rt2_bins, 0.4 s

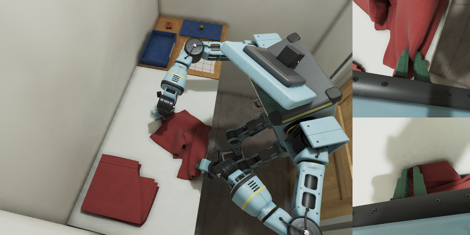R 606 -148 17, 11 -28 -95, -93 -36 0, 9. L 471 186 46, 34 -42 -84, -79 35 -50, 12. Base. Camera 652 502 1059, -10 -51 -85, -98 19 0

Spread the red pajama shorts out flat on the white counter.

0 126 127 128 127 128 128 240 128 128 128 128 128 128 240 128 128 128
